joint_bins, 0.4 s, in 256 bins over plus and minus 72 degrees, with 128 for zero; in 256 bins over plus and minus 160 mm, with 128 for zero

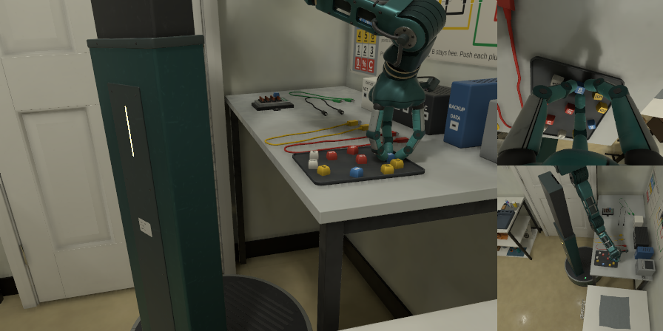R joints 86 28 39 32 -92 50, 165 -375 24, 0 0 -100, -78 -62 0, 16, tips 0 -15 154, 15 8 153, -15 8 153. Torso joints 837. Base. Camera -521 -652 269, 67 65 -36, 68 -73 -4

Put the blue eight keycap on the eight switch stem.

128 123 142 128 120 133 0 128 129 128 126 127 127 130 127 127 128 128 128 128
